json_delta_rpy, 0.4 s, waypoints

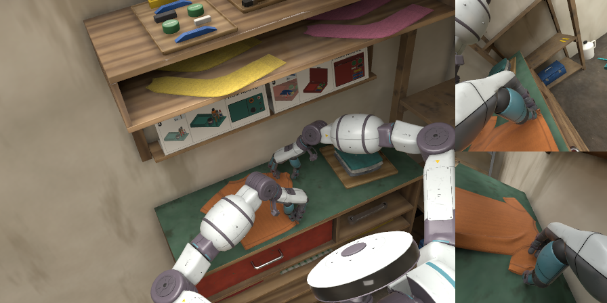R 887 -221 880, 3 2 -100, 62 79 4, 44, tips 21 26 153, 30 90 155, 6 90 155. L 676 -137 883, 5 -2 -100, 5 100 -2, 0, tips 21 -48 154, 30 -64 155, 6 -60 154. Base. Camera -249 397 2185, 71 -24 -66, -43 -89 -14

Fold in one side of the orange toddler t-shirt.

{"right": {"position": {"x": 2.0, "y": 2.7, "z": -10.7}, "thumb": {"thumb_x": 0.2, "thumb_y": 0.1, "thumb_z": 0.0}, "index": {"index_x": -0.1, "index_y": -0.1, "index_z": 0.0}, "middle": {"middle_x": -0.7, "middle_y": -0.4, "middle_z": -0.1}}, "left": {"position": {"x": -0.1, "y": 0.0, "z": 0.0}, "thumb": {"thumb_x": 5.0, "thumb_y": -38.4, "thumb_z": -17.7}, "index": {"index_x": -2.3, "index_y": 26.6, "index_z": -12.3}, "middle": {"middle_x": 1.1, "middle_y": 9.3, "middle_z": -4.9}}, "base": {"forward": 0.1, "left": 0.0, "turn_left": 0.0}}
